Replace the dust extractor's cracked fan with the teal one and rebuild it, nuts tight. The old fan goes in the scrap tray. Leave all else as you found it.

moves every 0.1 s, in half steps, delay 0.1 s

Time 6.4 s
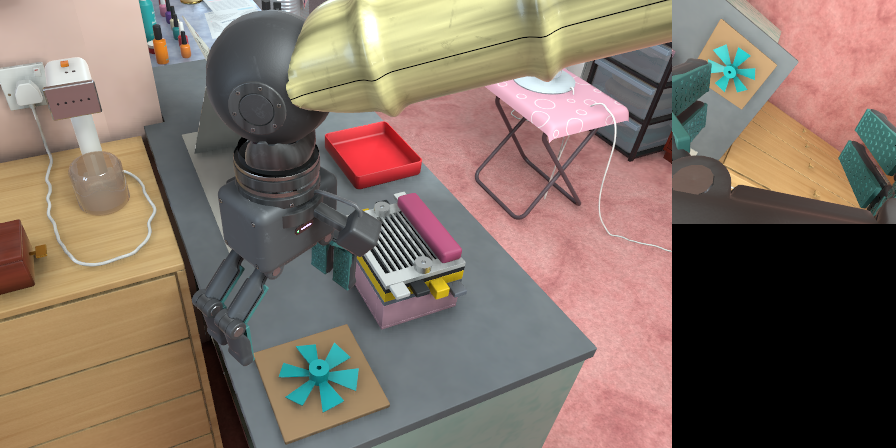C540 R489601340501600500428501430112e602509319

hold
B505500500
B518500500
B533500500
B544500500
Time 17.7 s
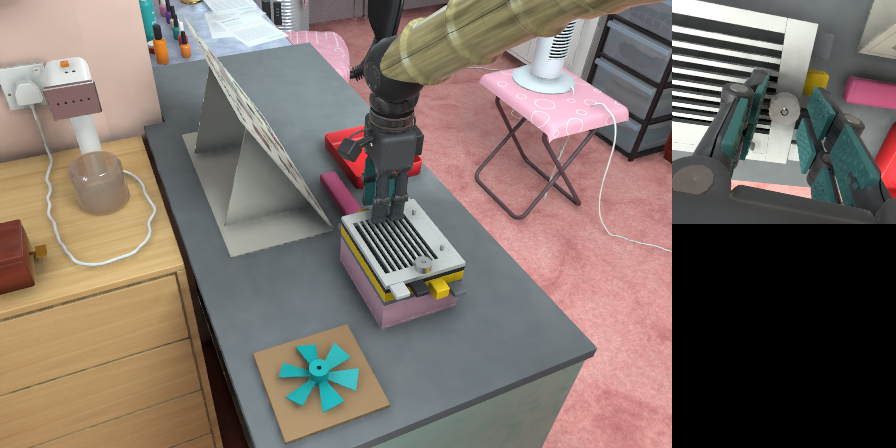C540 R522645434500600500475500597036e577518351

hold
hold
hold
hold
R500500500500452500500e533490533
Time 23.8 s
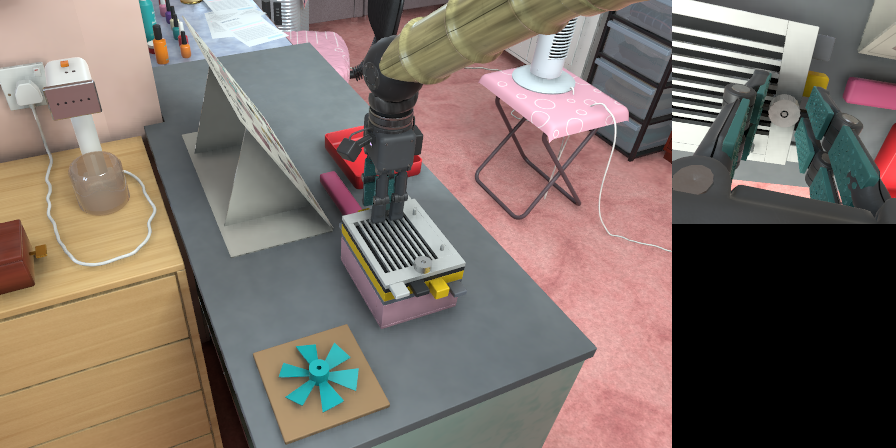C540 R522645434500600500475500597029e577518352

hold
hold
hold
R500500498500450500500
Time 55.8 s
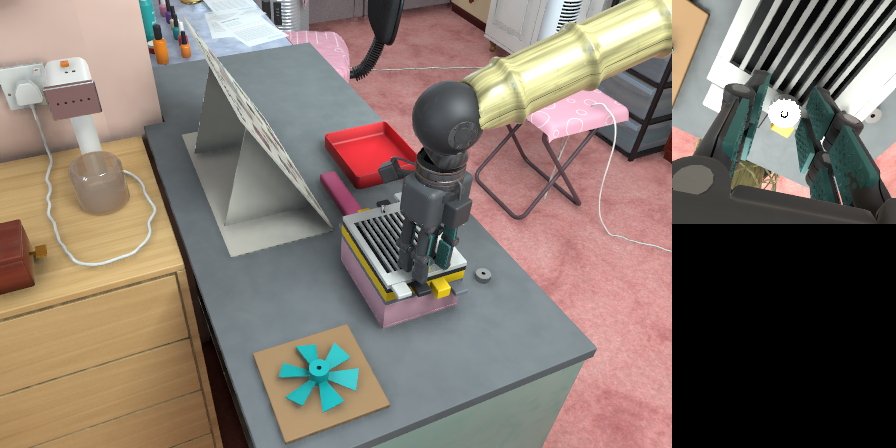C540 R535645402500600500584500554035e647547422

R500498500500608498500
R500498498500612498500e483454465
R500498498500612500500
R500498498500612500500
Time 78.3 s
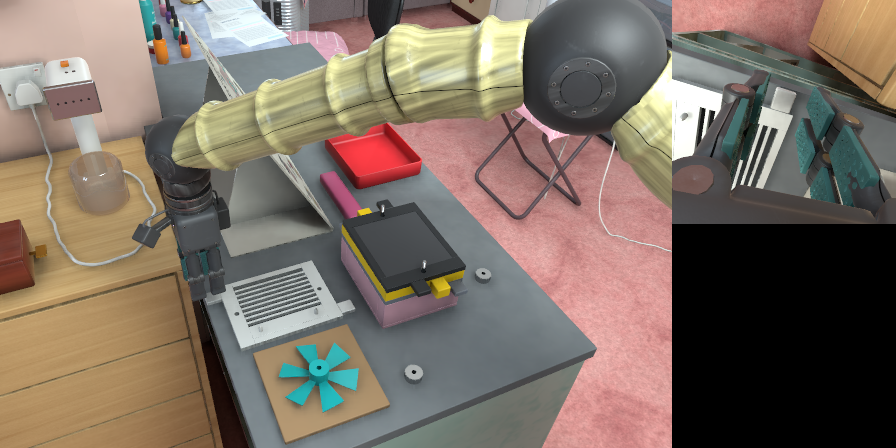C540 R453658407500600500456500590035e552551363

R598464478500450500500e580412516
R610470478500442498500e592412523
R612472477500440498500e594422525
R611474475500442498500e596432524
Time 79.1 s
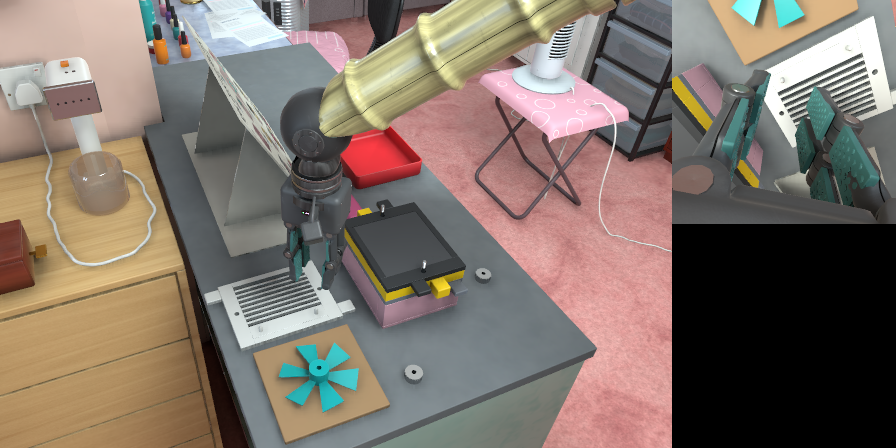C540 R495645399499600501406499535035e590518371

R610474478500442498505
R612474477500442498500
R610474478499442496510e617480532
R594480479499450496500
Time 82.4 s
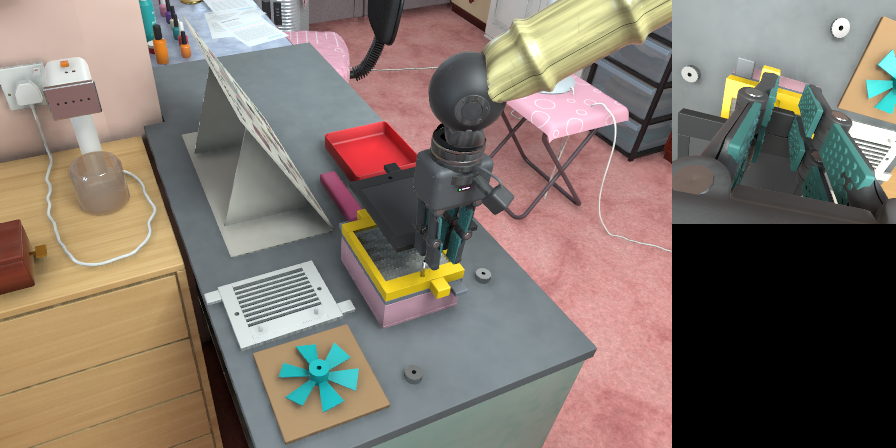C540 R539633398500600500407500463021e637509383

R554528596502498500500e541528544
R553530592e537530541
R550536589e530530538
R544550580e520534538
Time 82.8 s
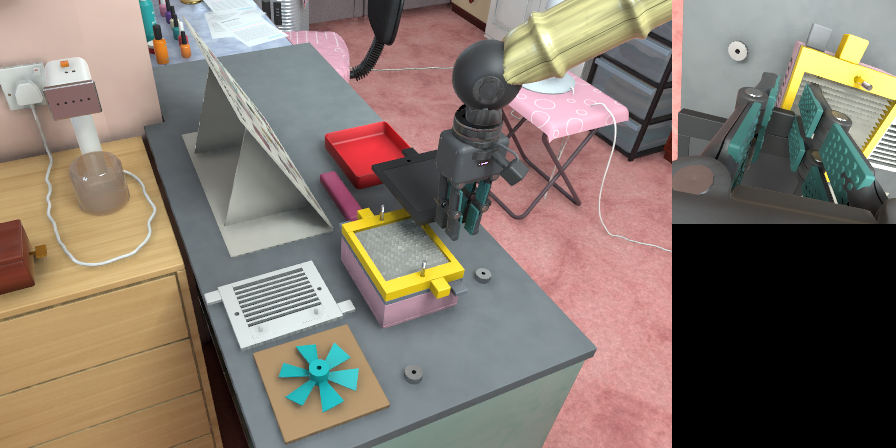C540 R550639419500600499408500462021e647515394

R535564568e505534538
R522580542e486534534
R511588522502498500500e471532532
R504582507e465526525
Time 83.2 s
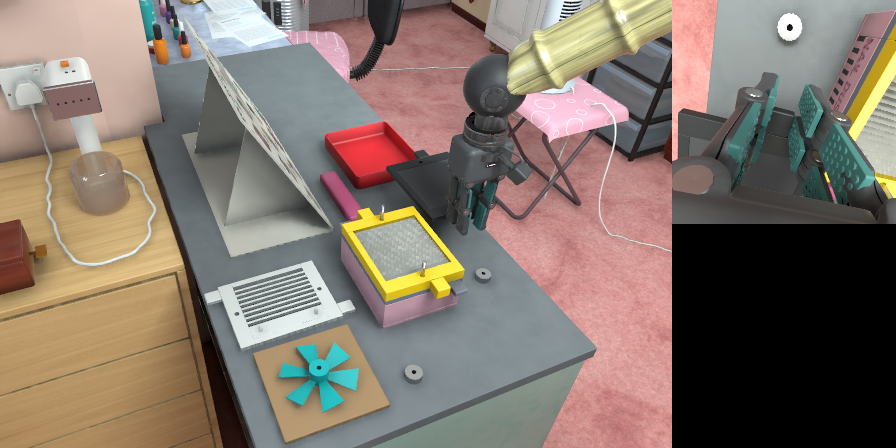C540 R557653433500600499408500462021e649524403

R500564502e469522518
R500544498e476514512
R500528498502500500514e485510508
R500514498e492504502
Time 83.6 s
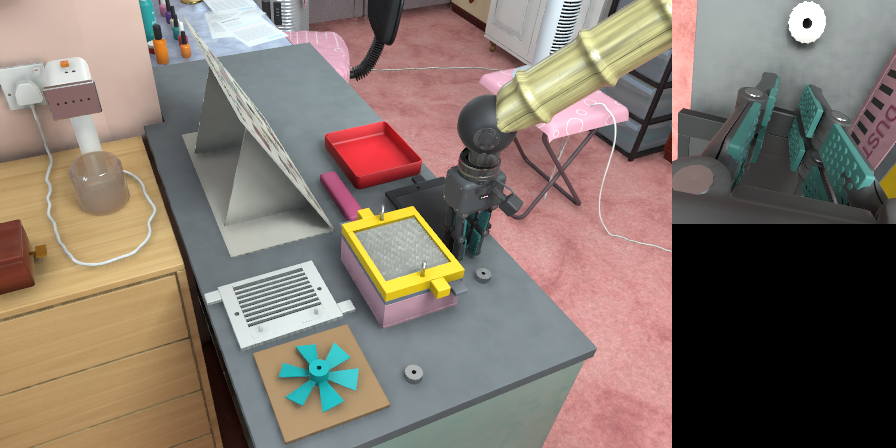C540 R558668435500600499408500461021e642529408

Re498500499
hold
hold
hold
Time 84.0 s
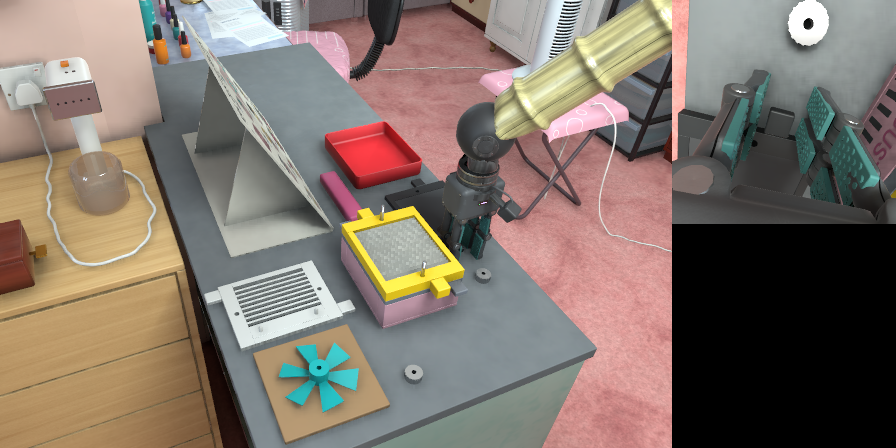C540 R558670435501600500408501461035e641529408

R500478500
R500452498
R496428491
R491416480e532468472
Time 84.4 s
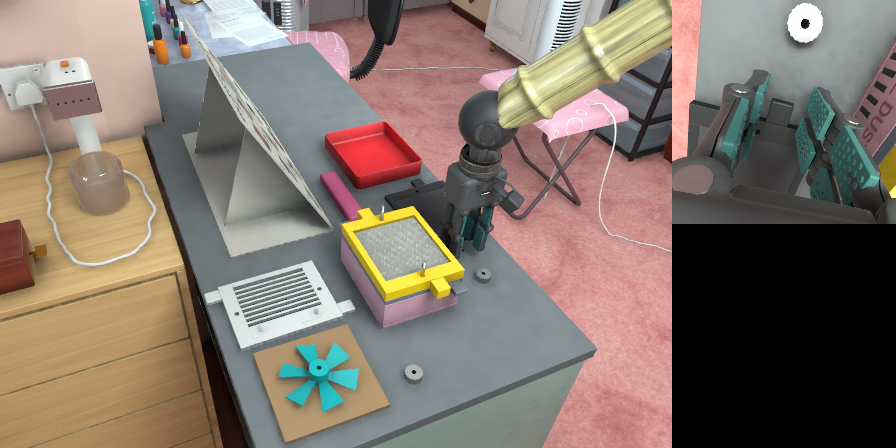C540 R558663434500600500408500461035e643527406

R482412461
R475418440500502500505
R468432419
R461446405500502500505e487462454
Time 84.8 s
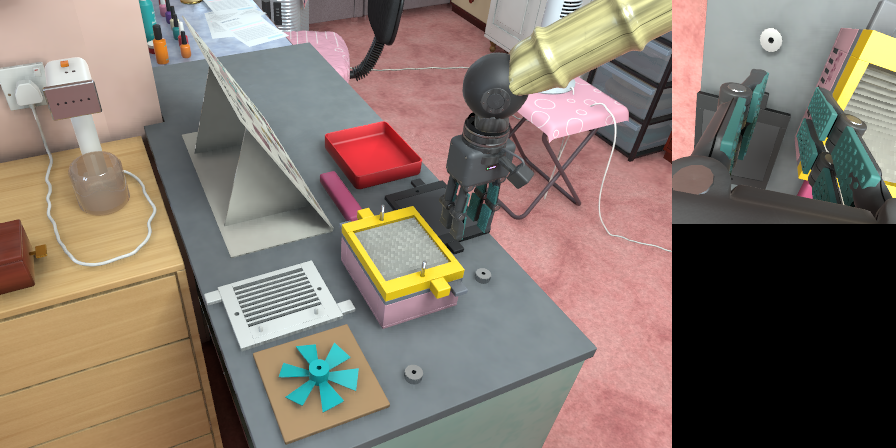C540 R555647427500600500408500462039e648519398

R460458401
R460462403498502500504
R463470406
R468482419e476482471
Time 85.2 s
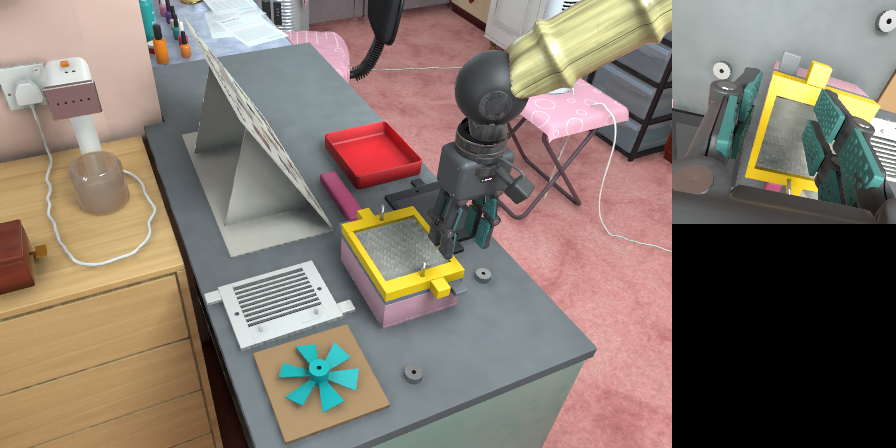C540 R546636403500600501407500463048e644510386

R480514453
R492538483
R497532497
R500512498
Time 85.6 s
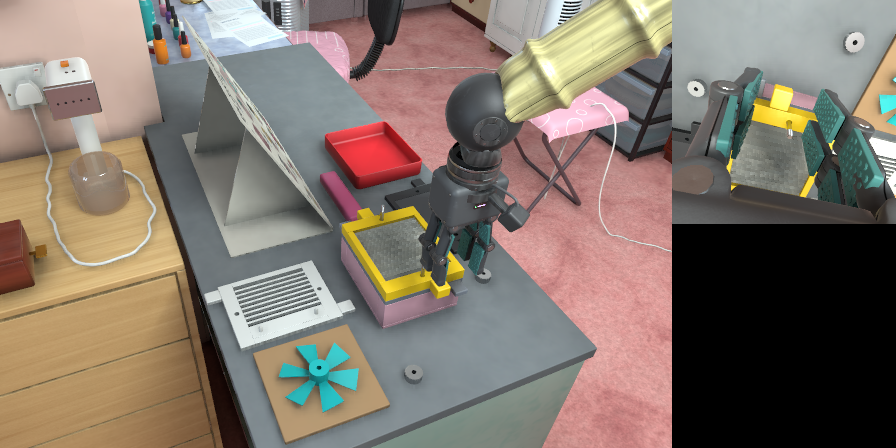C540 R543639394500600500407500463048e638508382

hold
hold
R500522502500500500491
R500544502500500500489
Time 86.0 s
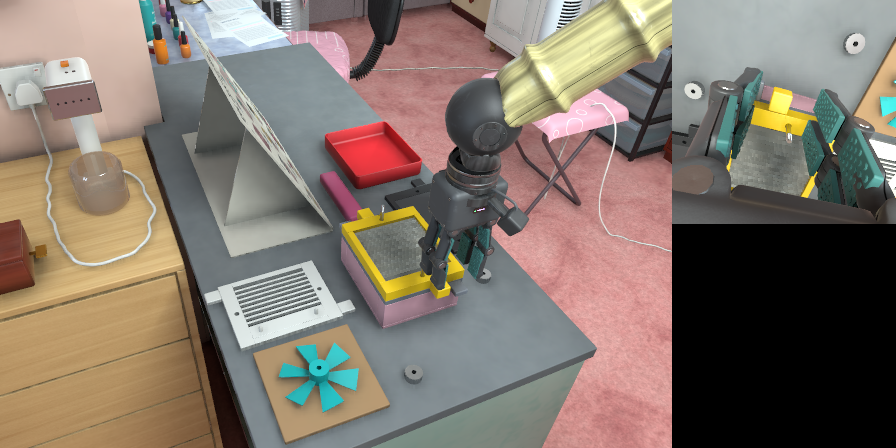C540 R543640394500600500407500463048e637508383

R500546500
R500538500e481514515
R500530498e485512514
R502526500e483508508
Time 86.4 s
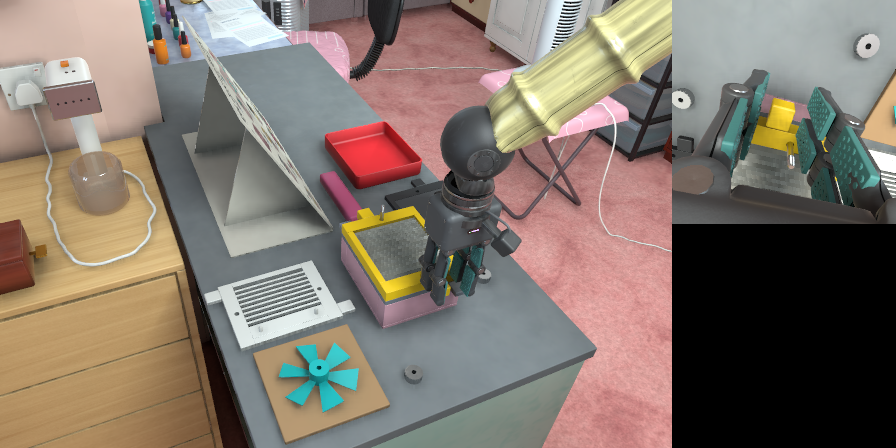C540 R543650394500600500407500463037e632510385

R500514500
R500504498
hold
R500500500500500500464
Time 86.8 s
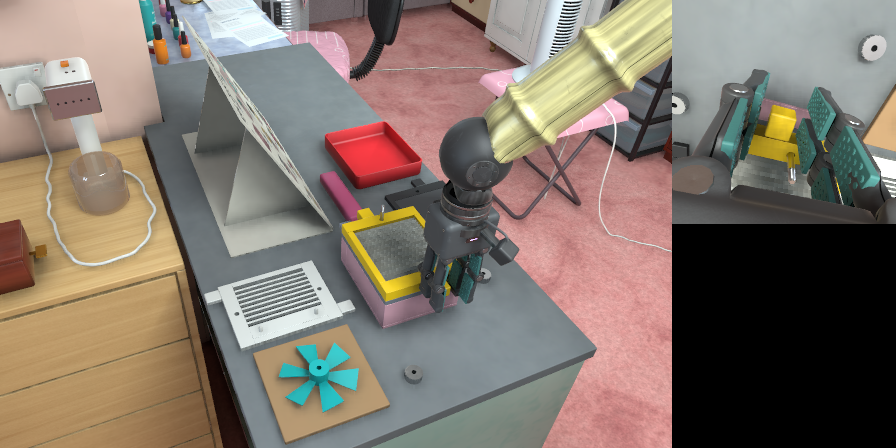C540 R543652394500600500407500463037e630511386

hold
hold
hold
hold
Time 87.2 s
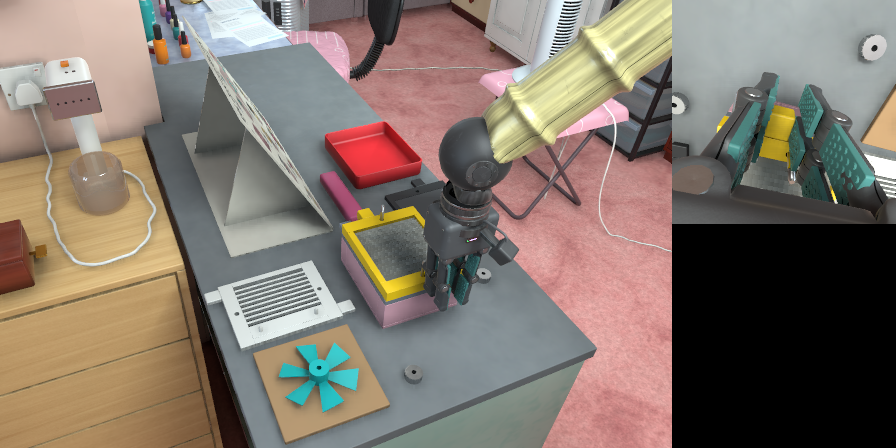C540 R543652394500600500407500463021e629511386

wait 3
R500478500
R500458500
R501448498
R501450498
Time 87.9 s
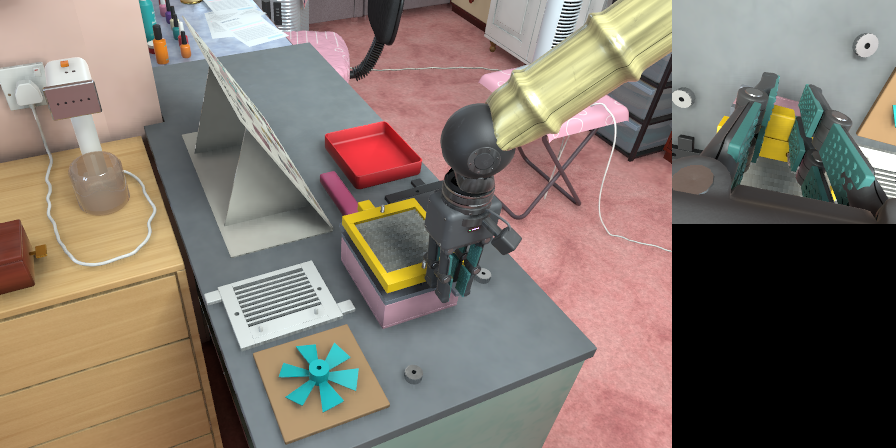C540 R543647394500600500407500463021e632510385

R500450500e531492491
R500450502
R511452518
R520460538500498500500
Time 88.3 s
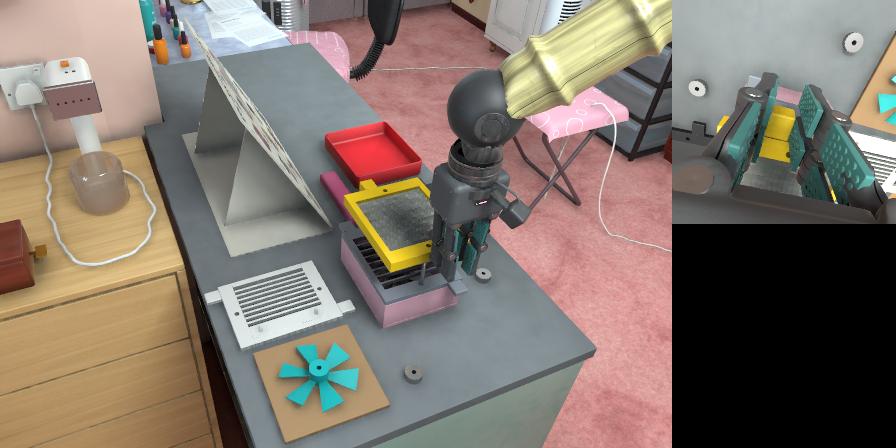C540 R543636395500600500407500463021e639508383

R537486567e548514528
R551514593e547526542
R555532602e542534545
R555540600502498500500e536536545
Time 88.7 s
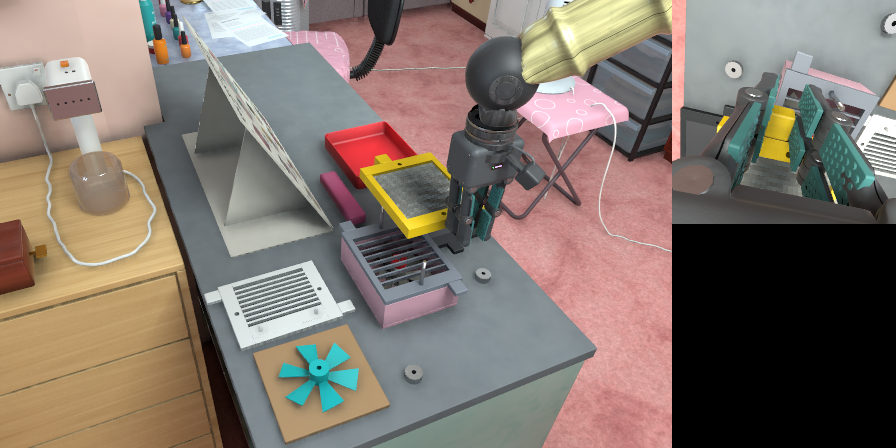C540 R552635411500600499407499462021e649511388

R552548596e529538544
R549558591e521538544
R542574578e506540544
R533586558e491538541
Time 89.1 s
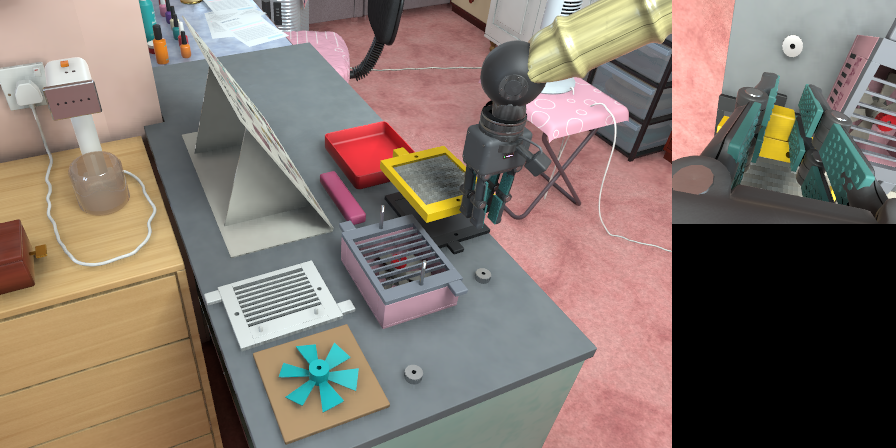C540 R563646432500600499408500461021e656520399

R518582531e479532532
R505568511e473524523
R500550500e475516514
R500534498502500500514
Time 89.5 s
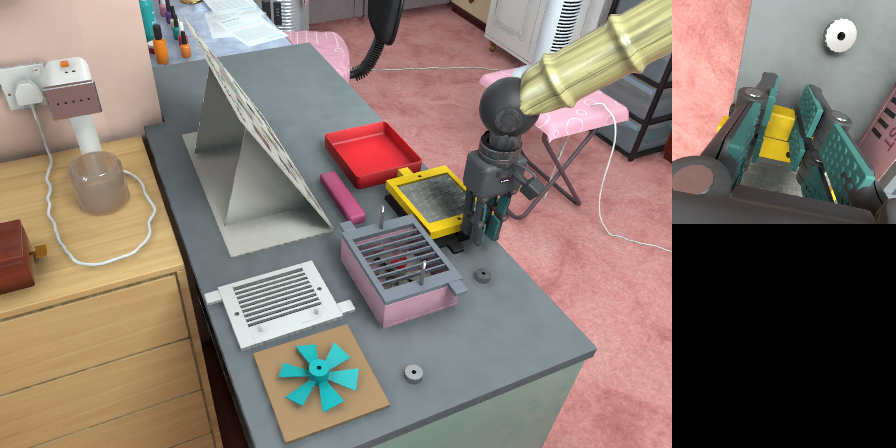C540 R566663438501600499408500461021e653527407

R500516498
R500504498
hold
hold
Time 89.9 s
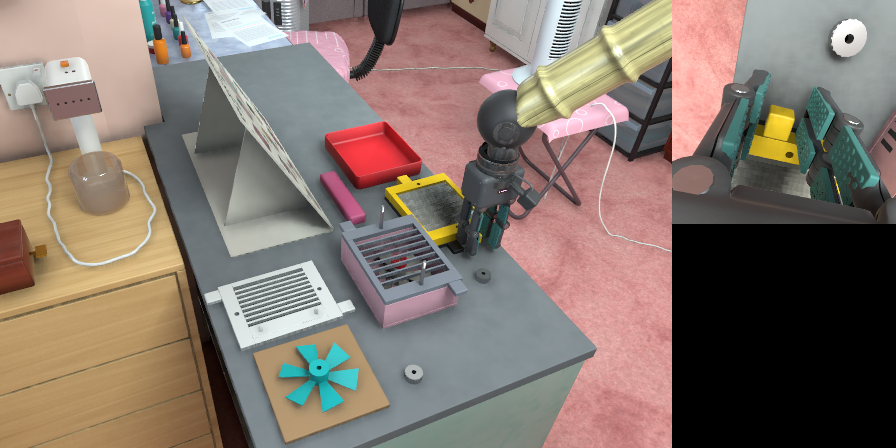C540 R566666438501600500408501461035e650528408

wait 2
R500474500
R497446497
R494428483e529474475
R485428464500500500504
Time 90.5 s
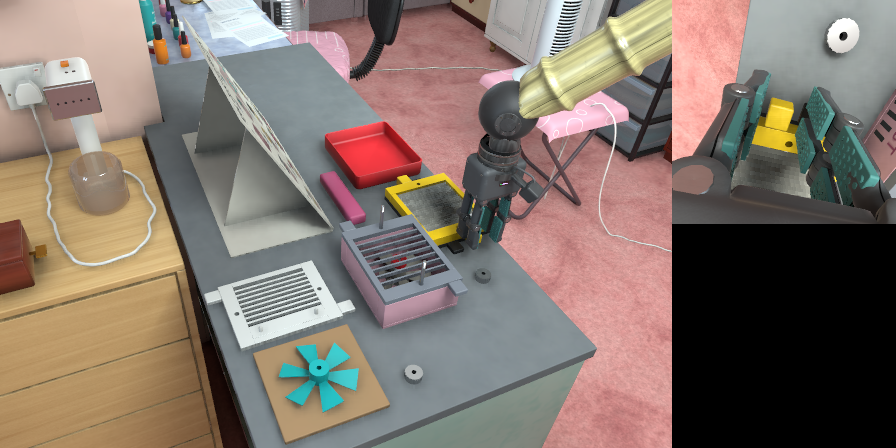C540 R566661438500600500408500461035e652526405

R475434438
R464444412500500500504e489456453
R459446399e484458452
R461446398498502500503e482460451
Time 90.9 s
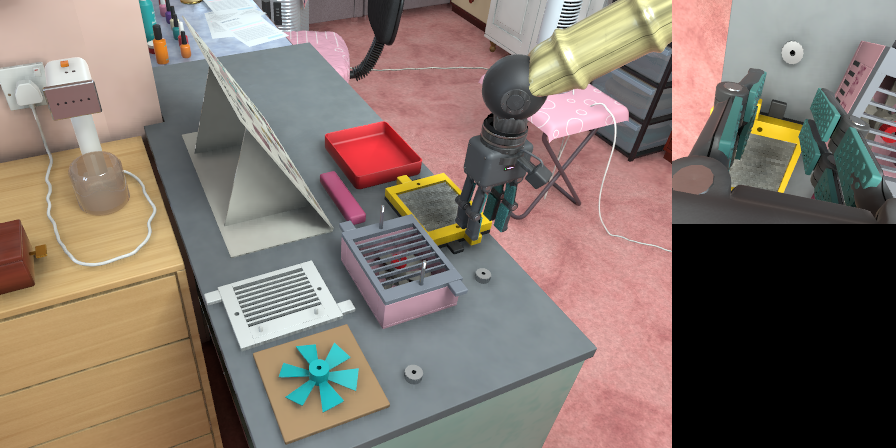C540 R561647425500600500408500462043e654518397

R462448402e482462451
R463454406e480466453
R470478427e478478468
R480508453e474494488
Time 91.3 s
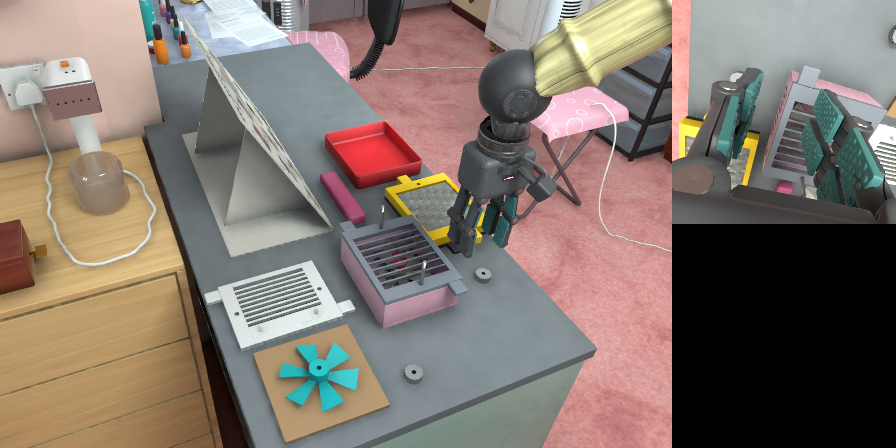C540 R553636404500600500407500462046e650509385

R490538478e471506507
R496550493e471512515
R500534498500500500500e480510513
R500512500e493504506
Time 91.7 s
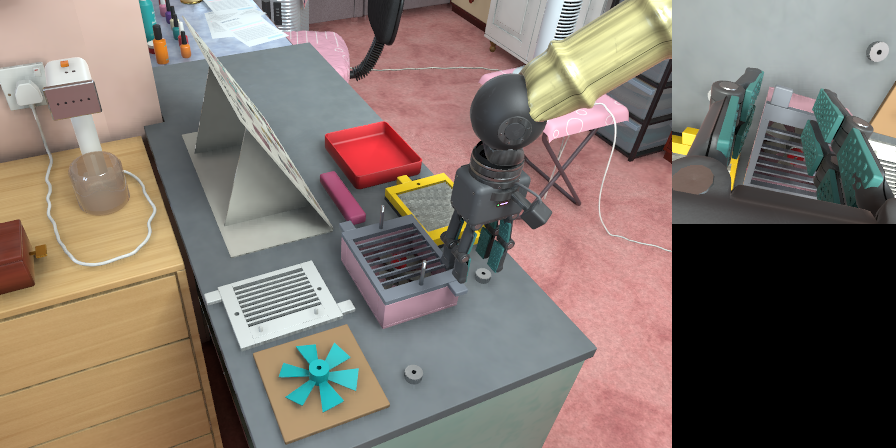C540 R551642397500600500407500463046e644509384

hold
hold
R500520500500500500494
R500542498500500500491
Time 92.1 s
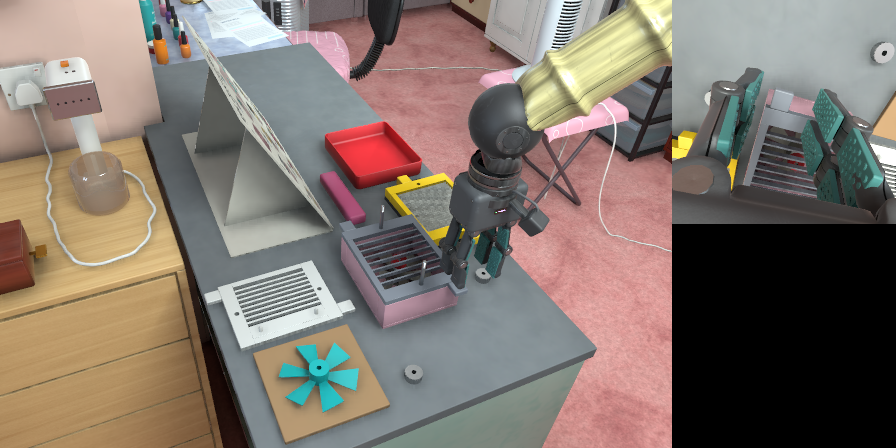C540 R551643398500600500407500462046e643509385

R500548498
R500540500
R502530500e482512512
R500524500
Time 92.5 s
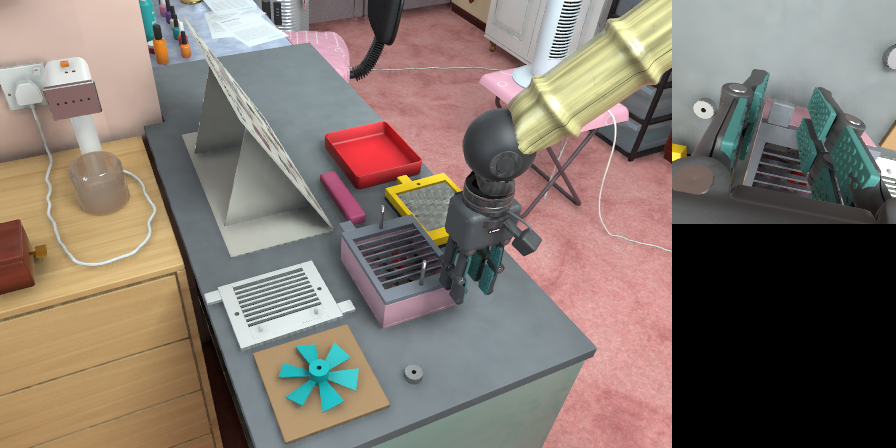C540 R551652397500600500407500463037e637511387

R498514500
hold
R500498498
R501500498500500500463
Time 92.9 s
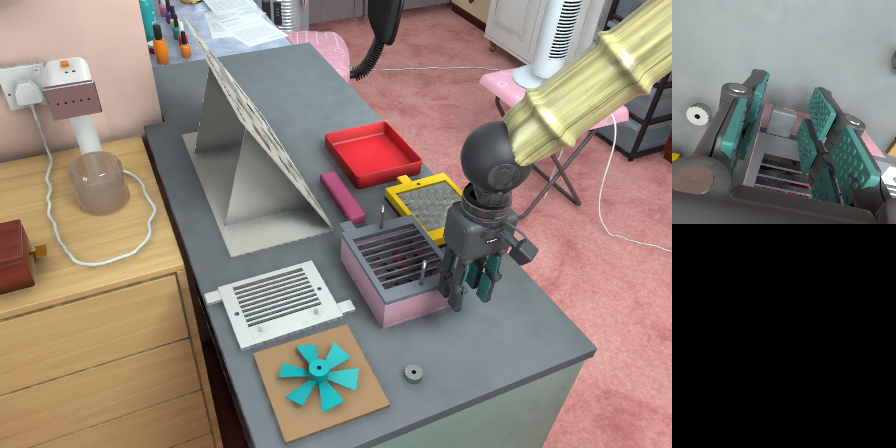C540 R551656398500600500407500462037e635512388

R500500500
hold
hold
hold
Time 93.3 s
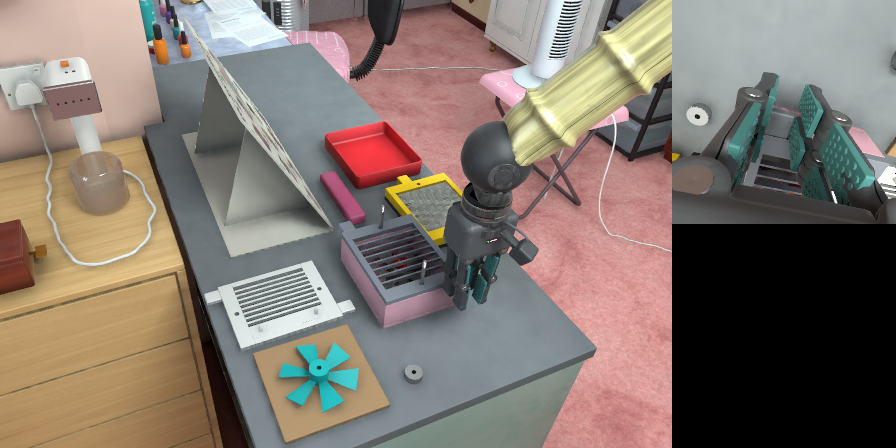C540 R551656397500600500407500462021e635512388

hold
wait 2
R500476498
R500452498
R500442498
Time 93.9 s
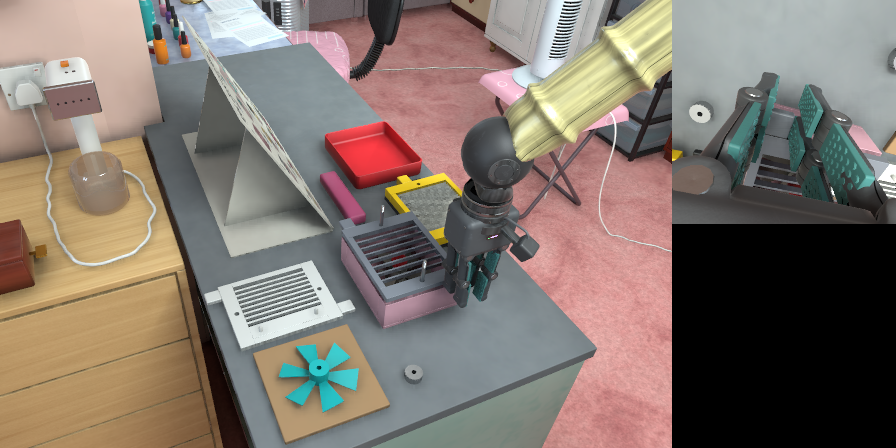C540 R551652397500600500407500463021e636512388

R500444500e538490489
R500446500
R503446503
R508448515
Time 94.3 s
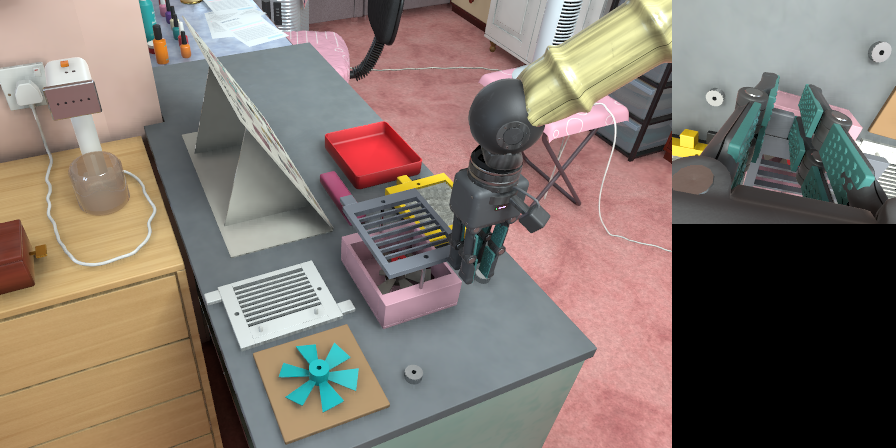C540 R551640398500600500407500463021e644509385

R516456533
R533486562e547516524
R548512587e549530540
R553530598e543534543
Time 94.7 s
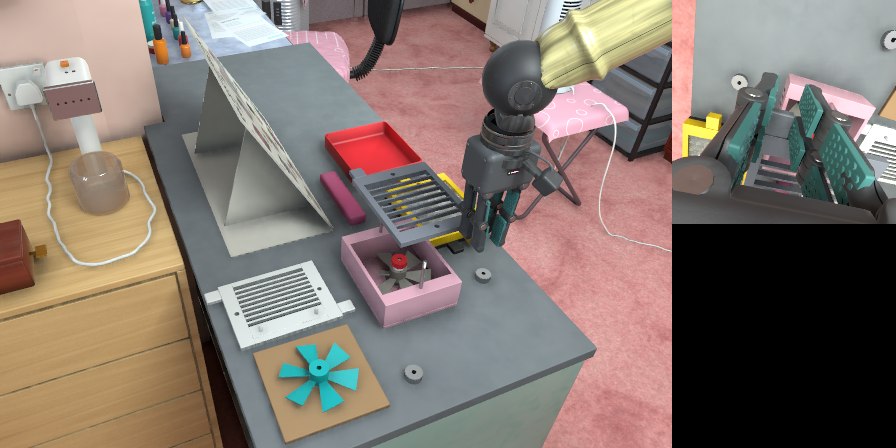C540 R556634407500600499407500462021e653509386

R554538596502498500500e535534541
R551548591e526534541
R547558585e519538543
R542564580
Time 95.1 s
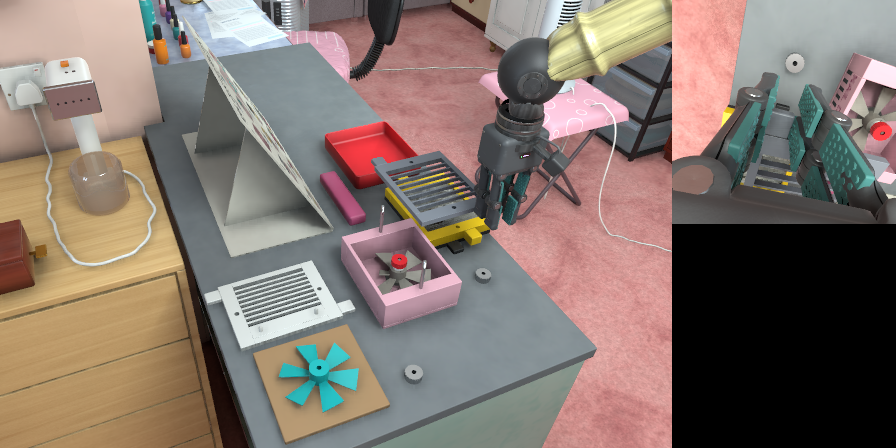C540 R566642426500600499408500461021e661517396

R537566569
R523562544
R510556516e485524524
R501544504
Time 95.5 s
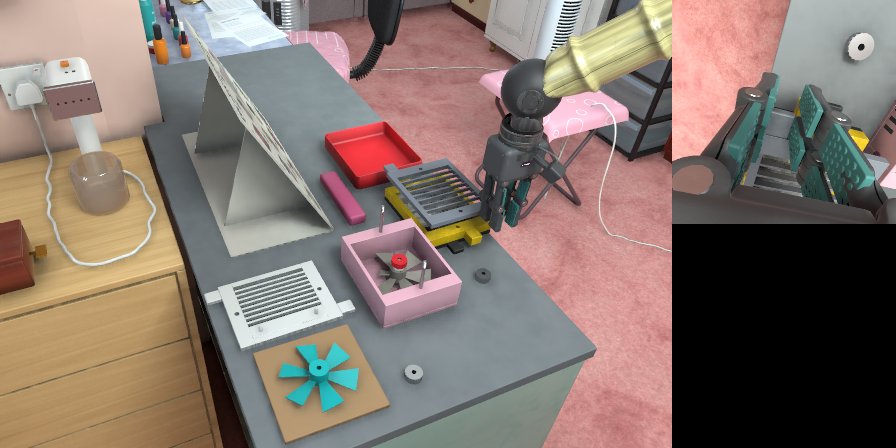C540 R573657441500600499408500462021e662525404

R500530500502500501514
R500516498
R500504498500498500500
hold
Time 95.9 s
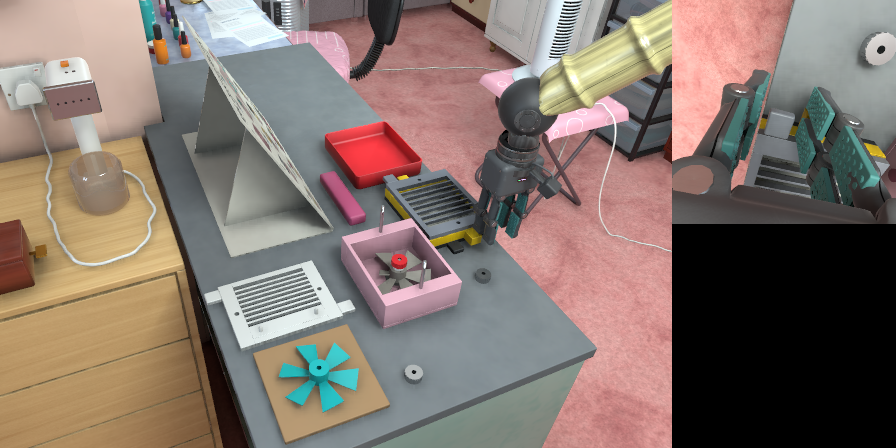C540 R574663441500600500408500461035e659528407

R500498498500500500500
hold
hold
hold
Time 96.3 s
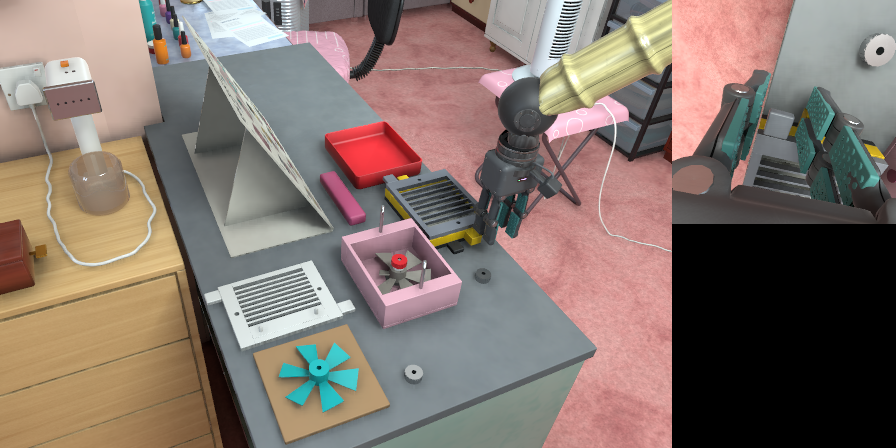C540 R574663441500600500408500461035e659528407

R498478500
R496456499500502500500
R483442490500512500500e505476476
R464444480500524500504e481470472
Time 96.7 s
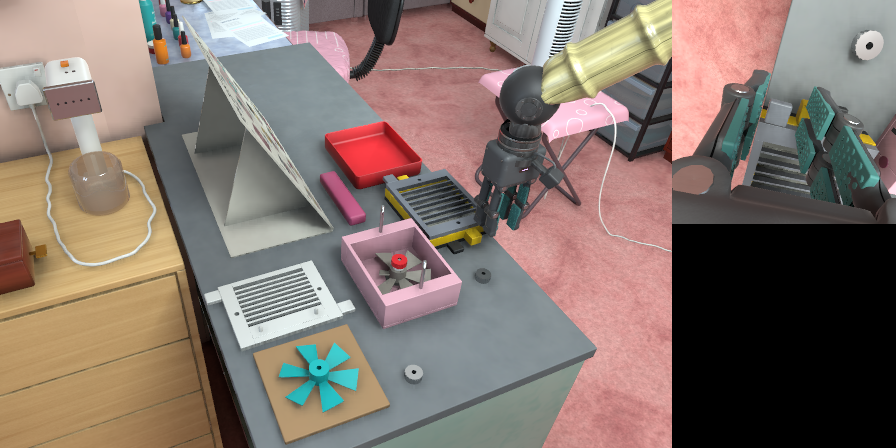C540 R573658441500600500408500462035e661526405

R432460467500546500500e432462465
R407478455500564498507e389458457
R393486448500572498500e370462449
R392488446500572500500e375468444
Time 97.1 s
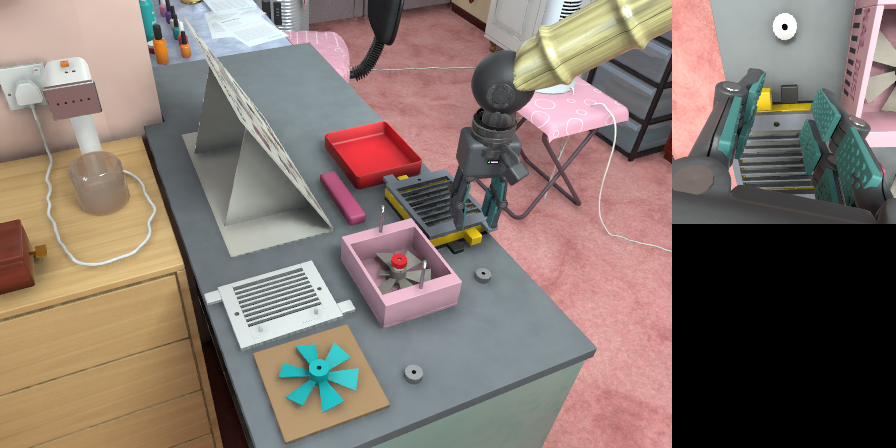C540 R557649433501600500400501500043e648518397

R395486447500572502503
R397488449499570502500
R412490458499560502500
R435492468500546502500e435494460
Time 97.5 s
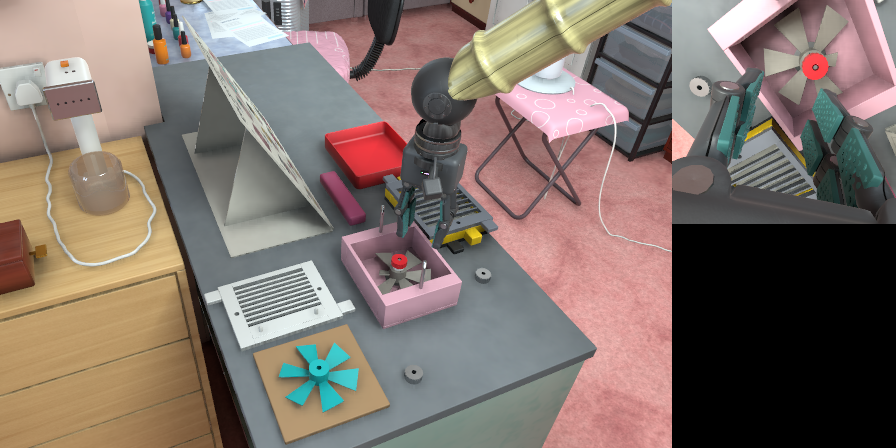C540 R535647421501600500414501550046e621512383

R467494483500526502500e469498481
R490498494e493500496
Re500500502
hold
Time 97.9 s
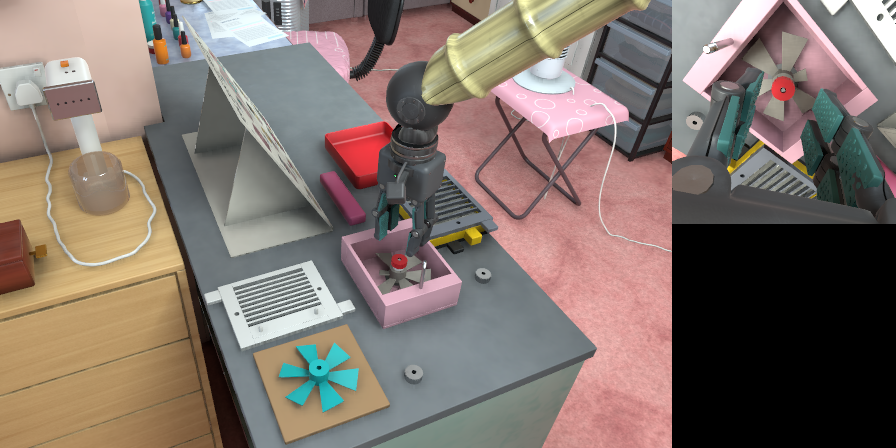C540 R529646418500600500423500564046e612511377

R500504500500506500494
R502520500500540500500
R502536500500574500490
R500542500500578500500e440506465
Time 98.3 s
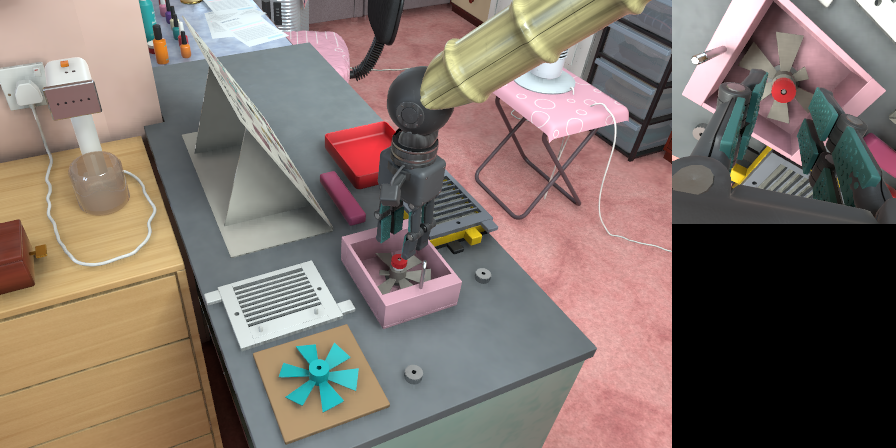C540 R529649418500600500438500578037e609511375

R500540500500564500500e451512477
R502536501500538500500
R502528500500512500464
R500514498
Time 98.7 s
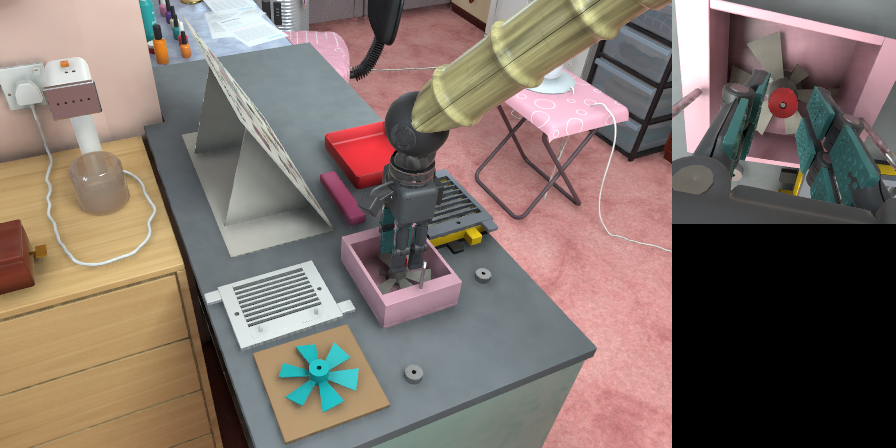C540 R529657418500600500473500596032e598513369

hold
R500504500500500500500
hold
hold
R500504500500450500500
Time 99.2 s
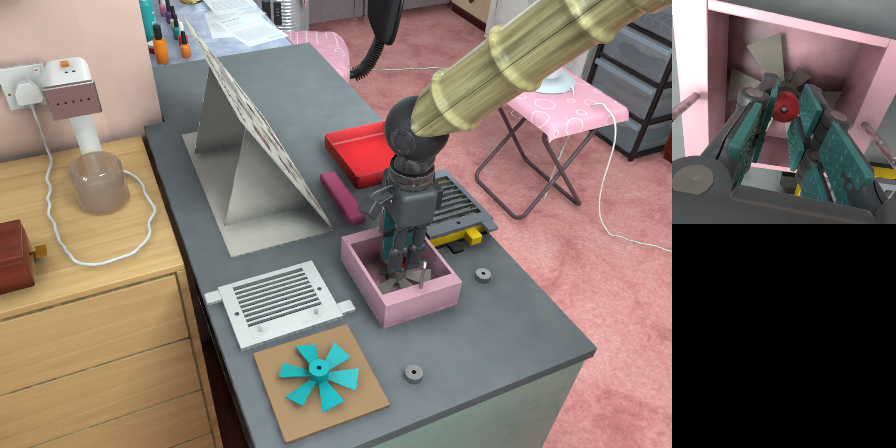C540 R529658418500600500472500596020e597514370

R500506500500402500500e553514565
R502506500500382500500
R502506500498378500500e567528583
R502506500498378500500
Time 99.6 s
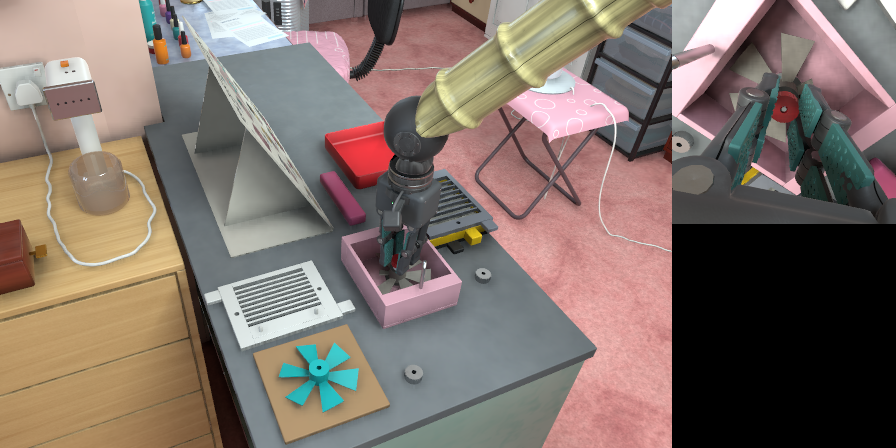C540 R529658418501600500418500557020e605516379

R502506500498380500500e565540583
R502506500498380500500
R502506500498380500500e560550578
R502506500500378500500
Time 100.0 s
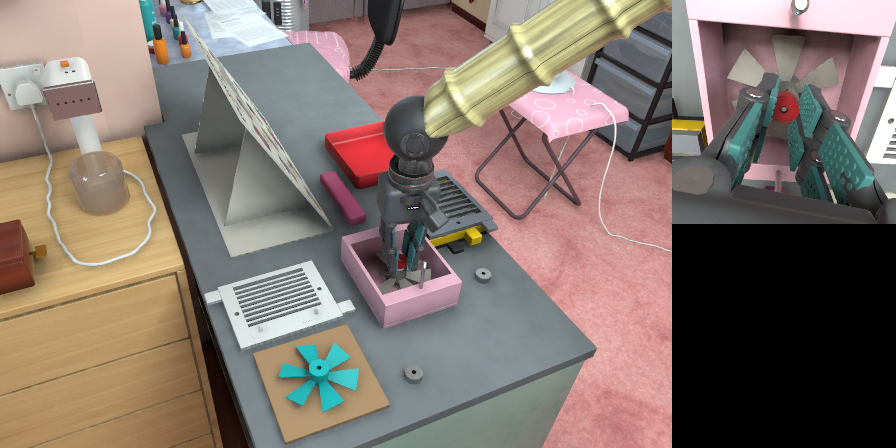C540 R529658418500600500404501472020e618523395

R502506500500378500500e554558569
R502506500498378500500
R502506500498380500500
R502506500500382500500e537558551
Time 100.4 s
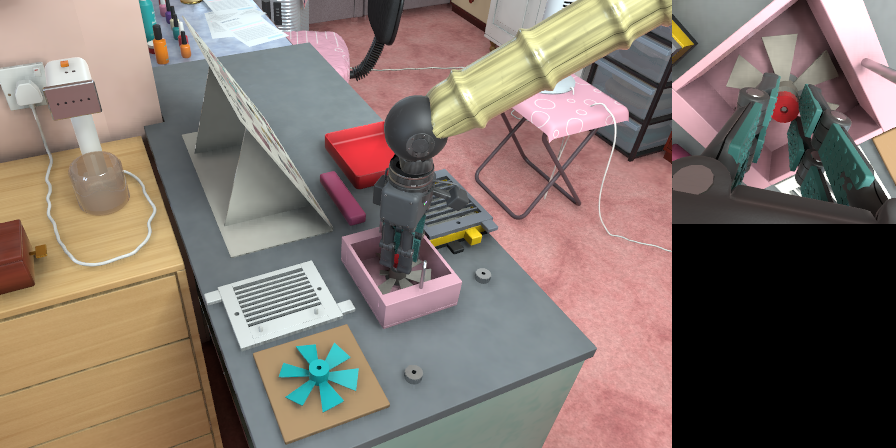C540 R529658418500600500462500407020e629534409

R502506500500384500500
R502506501498388500500e531554542
R502506501500390500500
R502506501500390500500e524548533
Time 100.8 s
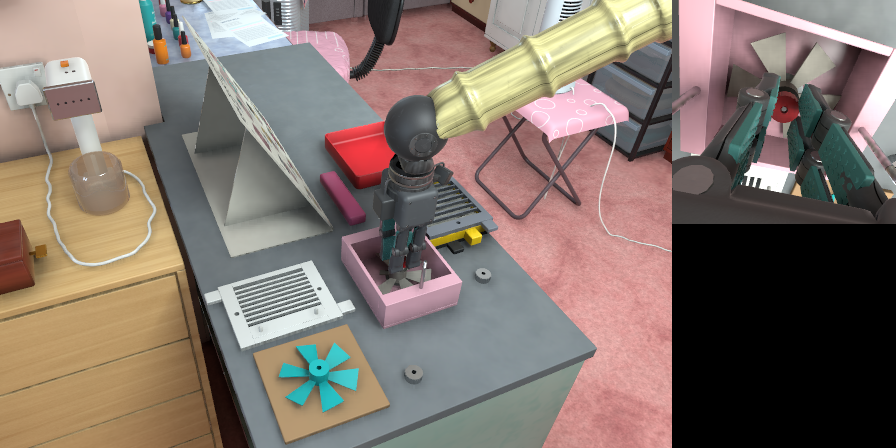C540 R529658418500600500544500410020e635544419

R502506501500388500500
R502506501500390500500e519546528
R502506501500390500500
R502506501500390500500e516540523
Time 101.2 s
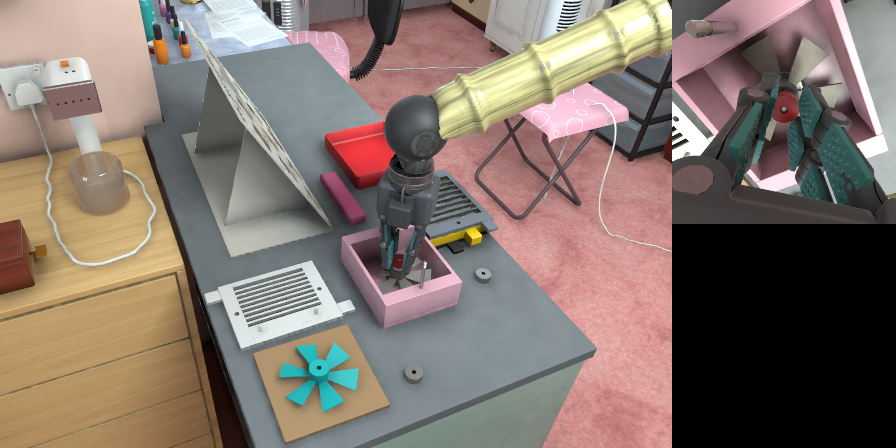C540 R529658418500600500596500470020e639553425

R502506501500390500500
R502506501500392500500e513538520
R502506501500394500500
R502506501500398500515e510534516
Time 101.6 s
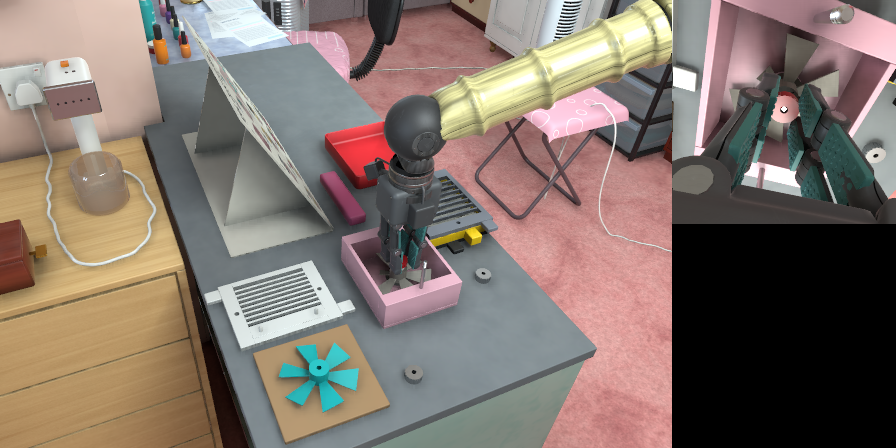C540 R529658418500600500587500549020e642561429

R502506501500428500500
hold
R500498500500494502500
R500498498500502500500
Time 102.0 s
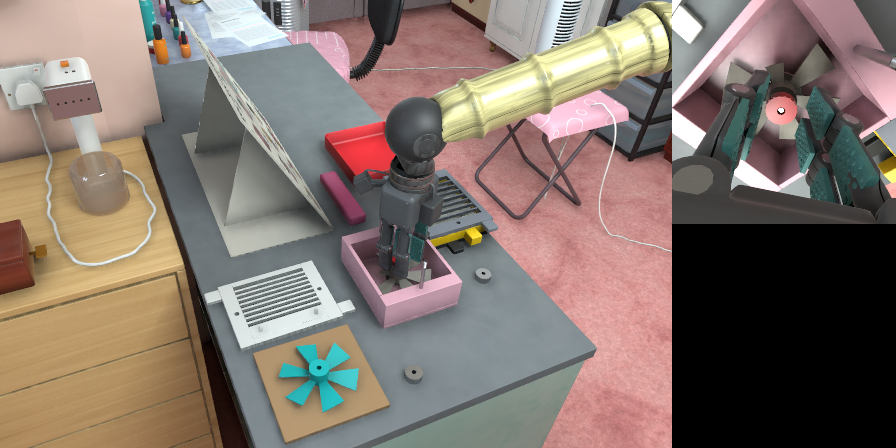C540 R529659418500600500560500580035e643565431

R500498498500534500500
R500498500500576500500e496478491
R500496498500598500500
R500498498500606500500e490470486
